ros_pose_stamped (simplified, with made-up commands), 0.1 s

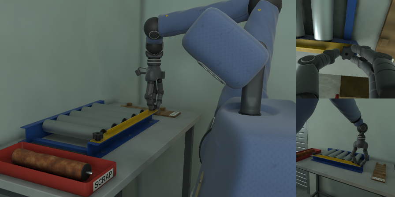R 393 -745 81, -1 0 -100, -15 -99 0, 25, tips 0 -25 176, 15 22 176, -15 22 177. Base. Camera 118 646 416, 20 -96 -21, -98 -22 3
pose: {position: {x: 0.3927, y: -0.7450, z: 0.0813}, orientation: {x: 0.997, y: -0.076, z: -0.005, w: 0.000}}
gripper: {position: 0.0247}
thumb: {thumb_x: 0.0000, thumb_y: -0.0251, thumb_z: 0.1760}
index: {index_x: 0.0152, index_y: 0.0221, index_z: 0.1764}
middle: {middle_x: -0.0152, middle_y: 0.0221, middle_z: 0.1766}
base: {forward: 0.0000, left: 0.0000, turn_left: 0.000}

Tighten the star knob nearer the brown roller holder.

pose: {position: {x: 0.3937, y: -0.7461, z: 0.0816}, orientation: {x: 0.968, y: -0.252, z: -0.001, w: 0.003}}
gripper: {position: 0.0087}
thumb: {thumb_x: 0.0000, thumb_y: -0.0021, thumb_z: 0.1657}
index: {index_x: 0.0152, index_y: 0.0086, index_z: 0.1709}
middle: {middle_x: -0.0152, middle_y: 0.0074, middle_z: 0.1710}
base: {forward: 0.0001, left: 0.0000, turn_left: 0.000}
